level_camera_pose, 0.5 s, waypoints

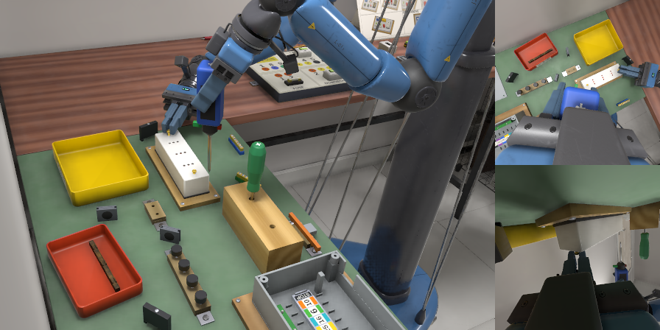R -131 605 1004, -26 20 -94, 96 0 -27, 8. L -42 413 796, -50 87 7, 15 0 99, 46. Base. Camera 684, 4 57 82, 100 -8 0
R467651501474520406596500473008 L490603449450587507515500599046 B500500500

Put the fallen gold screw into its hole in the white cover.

R467652501474521406596500473020 L490603449450587507515500599036
